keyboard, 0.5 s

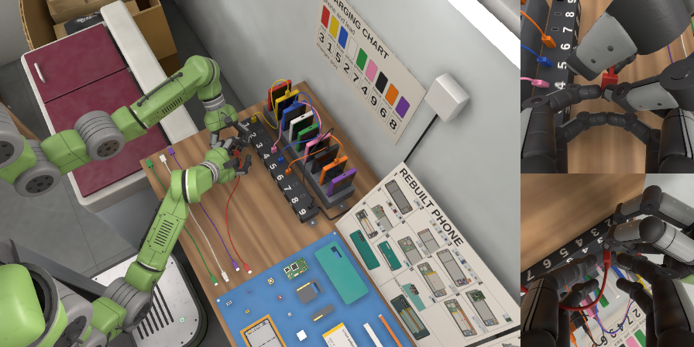R -74 1039 540, 45 60 66, -34 -57 75, 24, tips 18 -20 146, 18 20 147, -18 20 147, -18 -20 147. L -92 1082 564, 31 78 -54, -87 0 -49, 12, tips 18 14 131, 18 -14 131, -18 -6 130, -18 6 130. Base. Camera 1172, -1 91 42, 100 2 0

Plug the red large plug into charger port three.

R> d1 f1 w2 x9 thumb 0 4 0 index 0 -5 0 middle 0 -5 0 ring 0 5 0 L> x12
